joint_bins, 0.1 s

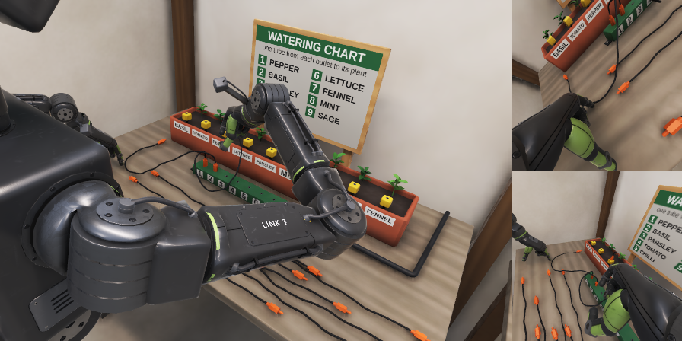R joints 73 28 -62 94 83 -64 27, 496 26 229, -26 35 -90, 76 65 4, 26, tips 16 18 106, 16 76 108, 6 43 74, -10 40 66, -22 39 59. L joints -7 78 -9 110 66 -52 15, 393 417 31, -17 3 -99, -97 17 17, 72, tips 15 12 123, 15 -106 123, 7 -44 74, -10 -40 66, -21 -39 59. Torso joints 415. Base. Camera -97 -470 664, 70 45 -56, 58 -81 8

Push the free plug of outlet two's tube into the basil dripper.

128 128 128 128 128 128 128 70 128 128 128 128 128 128 128 128 128 128 128 128 128 128 128 131 131 130 129 132 125 128 192 128 128 128 128 128 128 128 128 128 128 128 128 128 128 128 128 128 128 128
